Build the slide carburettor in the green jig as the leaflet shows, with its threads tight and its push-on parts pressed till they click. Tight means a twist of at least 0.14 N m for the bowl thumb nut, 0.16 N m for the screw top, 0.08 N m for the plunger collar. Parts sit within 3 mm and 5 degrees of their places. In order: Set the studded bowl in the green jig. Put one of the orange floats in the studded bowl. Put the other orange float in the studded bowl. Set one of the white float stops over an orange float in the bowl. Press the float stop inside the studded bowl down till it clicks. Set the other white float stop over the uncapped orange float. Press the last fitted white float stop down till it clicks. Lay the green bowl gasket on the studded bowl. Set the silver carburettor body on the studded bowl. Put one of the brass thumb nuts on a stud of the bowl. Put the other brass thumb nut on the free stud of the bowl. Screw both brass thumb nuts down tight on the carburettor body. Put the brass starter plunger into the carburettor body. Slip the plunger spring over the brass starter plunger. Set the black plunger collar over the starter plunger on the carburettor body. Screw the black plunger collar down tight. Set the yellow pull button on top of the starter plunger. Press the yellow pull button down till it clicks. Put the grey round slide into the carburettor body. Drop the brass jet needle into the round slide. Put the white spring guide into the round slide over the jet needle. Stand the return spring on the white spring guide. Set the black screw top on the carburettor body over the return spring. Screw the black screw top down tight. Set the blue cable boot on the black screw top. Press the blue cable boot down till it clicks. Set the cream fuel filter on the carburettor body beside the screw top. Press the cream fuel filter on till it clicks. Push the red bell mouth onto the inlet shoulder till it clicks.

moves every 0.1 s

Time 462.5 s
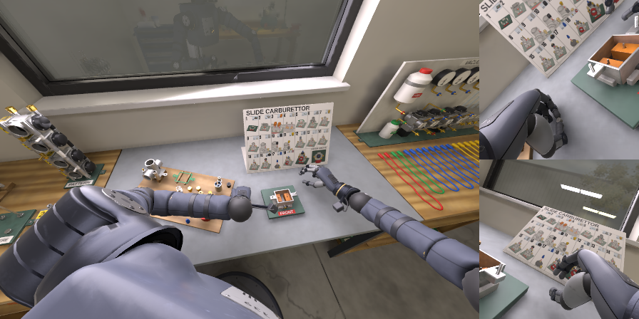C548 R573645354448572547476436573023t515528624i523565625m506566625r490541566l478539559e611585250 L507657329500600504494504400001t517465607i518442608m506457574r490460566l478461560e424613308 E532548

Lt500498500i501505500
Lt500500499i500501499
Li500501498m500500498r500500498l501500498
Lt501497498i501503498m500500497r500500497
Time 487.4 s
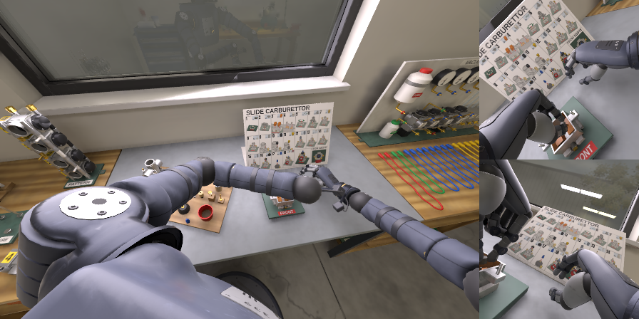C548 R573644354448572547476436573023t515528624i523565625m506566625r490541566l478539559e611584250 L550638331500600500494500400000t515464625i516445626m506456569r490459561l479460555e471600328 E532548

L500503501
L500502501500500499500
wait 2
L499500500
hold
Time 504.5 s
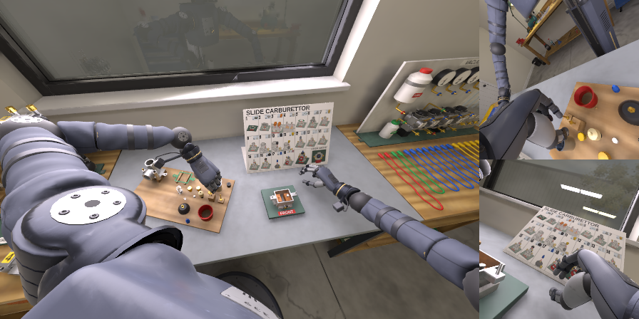C548 R573644354448572547476436573023t515528624i523565625m506566625r490541566l478539559e611584250 L471633333514599507437503578010t515471624i515436625m507456575r490460566l479461560e391555314 E532548

L477502501501519500500
L478502501501519500500
L481502501501519500500
L484502501501520500500
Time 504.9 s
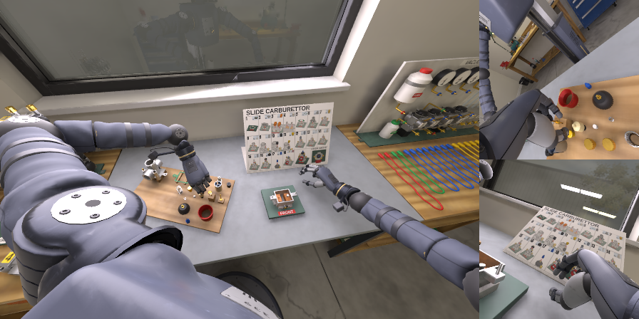C548 R573644354448572547476436573023t515528624i523565625m506566625r490541566l478539559e611584250 L462634334516599505461502592010t515471624i515436625m507456575r490460566l479461560e391554314 E532548

L488503500501520500500
L490505500501518500500
L486513501501512500500
L483521501501506500500
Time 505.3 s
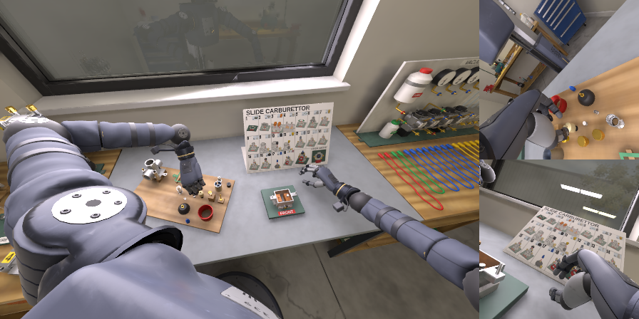C548 R573644354448572547476436573023t515528624i523565625m506566625r490541566l478539559e611584250 L456637334518598502486501599010t515471624i515436625m507456575r490460566l479461560e392556316 E532548

L486523500
L493520499500501500500
L498512500
hold
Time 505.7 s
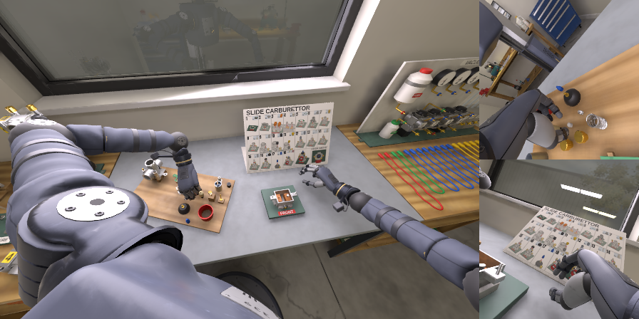C548 R573644354448572547476436573023t515528624i523565625m506566625r490541566l478539559e611584250 L453645334518598502488500599010t515471624i515436625m507456575r490460566l479461560e393558316 E532548

hold
hold
L501505500
L501511500
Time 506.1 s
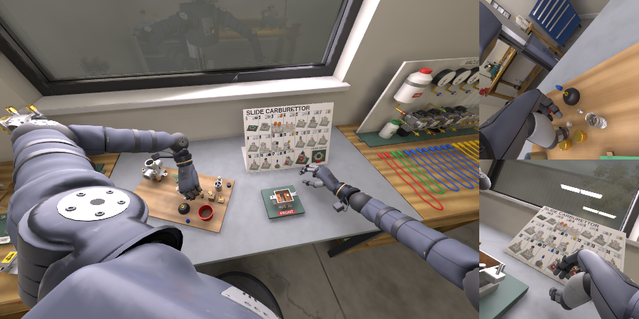C548 R573644354448572547476436573023t515528624i523565625m506566625r490541566l478539559e611584250 L453647334518598502488500599010t515471624i515436625m507456575r490460566l479461560e393558317 E532548

L501512500
L500509500
L500505499
L500502499
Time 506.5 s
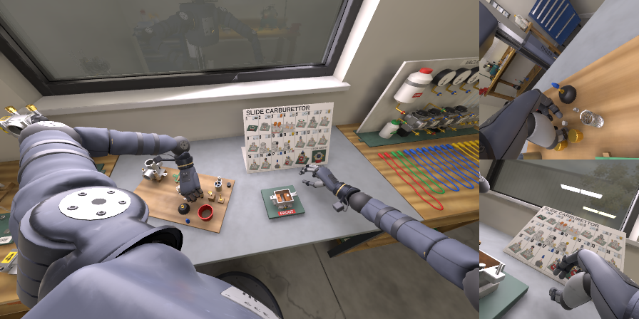C548 R573644354448572547476436573023t515528624i523565625m506566625r490541566l478539559e611584250 L453650334518598502488500599010t515471624i515436625m507456575r490460566l479461560e394560318 E532548

hold
hold
Lt500494500i500504500
hold
Li500504500
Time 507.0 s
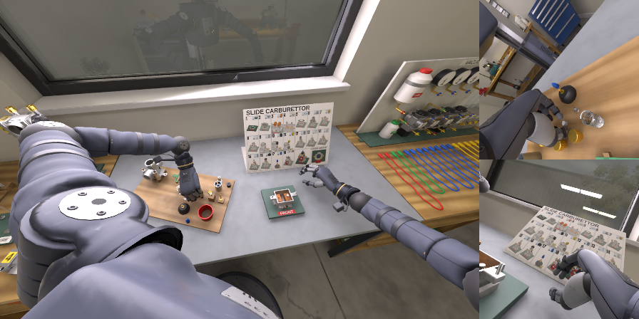C548 R573644354448572547476436573023t515528624i523565625m506566625r490541566l478539559e611584250 L453650334518598502488500599005t515468625i515439625m507456575r490460566l479461560e394560318 E532548

Lt500494499i500504500
Lt500495500i500504500
Lt500495500i500504500
Lt500496500i500505500
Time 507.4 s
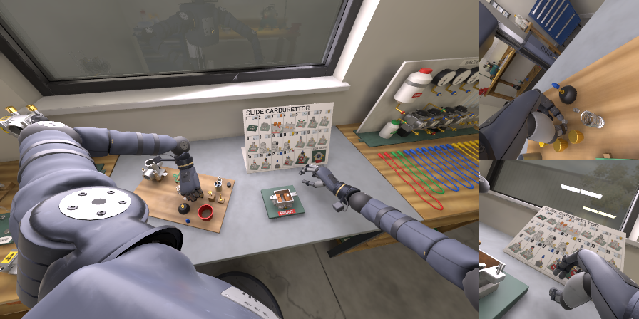C548 R573644354448572547476436573023t515528624i523565625m506566625r490541566l478539559e611585250 L453650334518598502488500599000t515463625i516442626m507456575r490460566l479461560e394560318 E532548

Lt501500500
Lt501496498i501505498m500500498r500500499l500500499
Lt501495498m500500497r500500497l500500497
Lt500492498i501505498m500500497
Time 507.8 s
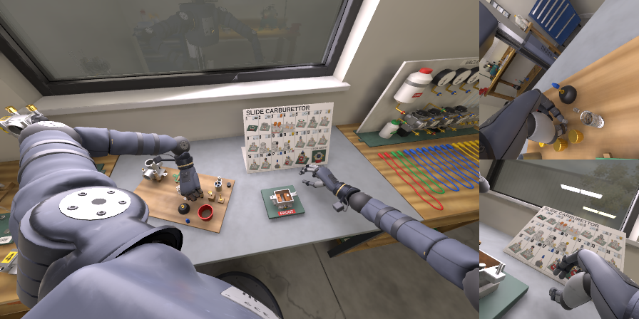C548 R573644354448572547476436573023t515528624i523565625m506566625r490541566l478539559e611584250 L453650334518598502488500599000t515462624i516444625m507456573r490460564l479461558e394560318 E532548

Lt500494499m500500497r500500497l501500497
Lm500500497r500499498l500499498
Lm500500497
hold
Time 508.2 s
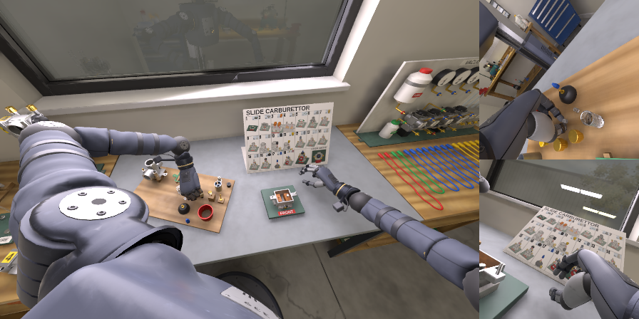C548 R573644354448572547476436573023t515528624i523565625m506566625r490541566l478539559e611584250 L453650334518598502488500599000t515461624i516444626m507456569r490459562l478460556e394560318 E532548

L500496500
L500487500r499499499l500500499
L504476501
L509467501
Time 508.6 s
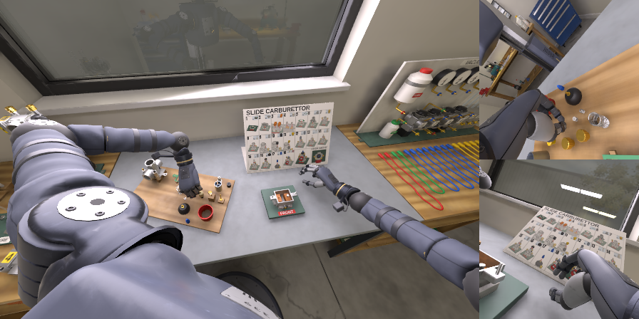C548 R573644354448572547476436573023t515528624i523565625m506566625r490541566l478539559e611584250 L454643334518598502488500599000t515459624i517446625m507456569r490458561l478460555e393558317 E532548

L514468501500497500500l501500500
L516478501500491500500
L515488501500486500500
L512493501500483500500
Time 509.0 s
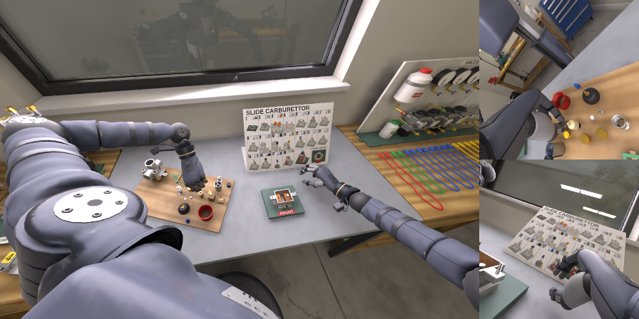C548 R573644354448572547476436573023t515528624i523565625m506566625r490541566l478539559e611584250 L460634335517598505473500596000t515459624i517446625m507456569r490458561l479460555e392556315 E532548

L511495500500481500500
L513496500500480500500
L515497501500481500500
L517498501500481500500
